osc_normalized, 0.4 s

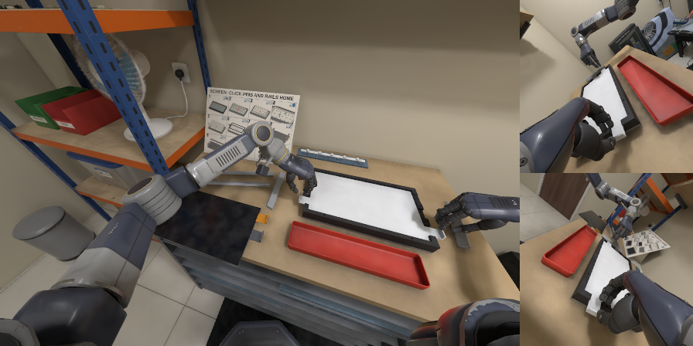R 350 -537 79, 12 13 -98, 44 88 17, 15, tips 15 32 124, 24 62 126, 7 62 125, -10 40 66, -21 39 59. L 494 -153 81, 1 -16 -99, 26 95 -16, 14, tips 15 -32 124, 24 -61 125, 6 -61 125, -10 -40 66, -21 -39 60. Base. Camera 116 -6 514, 73 -2 -68, -3 -100 0

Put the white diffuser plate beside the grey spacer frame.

[-0.006, -0.018, -0.013, 0.000, 0.000, 0.000, 0.69, 0.000, 0.000, 0.000, 0.000, 0.000, 0.000, 0.000, 0.000, 0.000, 0.000, 0.000, 0.000, 0.000, 0.000, 0.000, 0.005, -0.009, -0.019, 0.000, 0.000, 0.000, 0.70, 0.000, 0.000, 0.000, 0.000, 0.000, 0.000, 0.000, 0.000, 0.000, 0.000, 0.000, 0.000, 0.000, 0.000, 0.000, 0.000, 0.000, 0.000]
